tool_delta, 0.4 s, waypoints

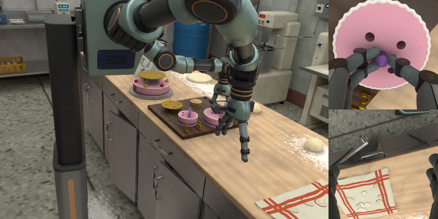R 229 460 799, 0 100 0, -28 0 96, 126, tips 0 -75 146, 12 74 147, -12 74 147. L 321 641 1436, 0 100 1, 85 0 -53, 10, tips 0 14 146, 12 -13 147, -12 -13 147. Base. Camera 727, 2 41 91, 100 -6 0

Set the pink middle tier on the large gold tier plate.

R500500500500500500500 L513491467500500499490t500490496i500508497m500507497 B500501500
